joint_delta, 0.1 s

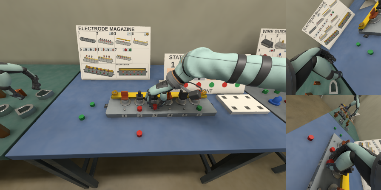R joints 121 67 -87 101 137 -59 -9, 568 -71 53, 0 0 -100, 21 98 0, 13, tips 13 25 104, 18 50 105, 3 52 105. L joints 113 105 -70 111 120 -80 47, 563 342 137, 0 0 -100, -98 21 0, 35, tips 13 -15 105, 17 -63 106, 4 -63 105. Torso joints 75. Base. Head -3 18. Camera 291 -4 345, 76 -5 -65, -5 -100 2

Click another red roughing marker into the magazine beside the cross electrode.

R495501499502495504498487t501509498i500493498m500498499 Lt500501500m500499500 B500500500
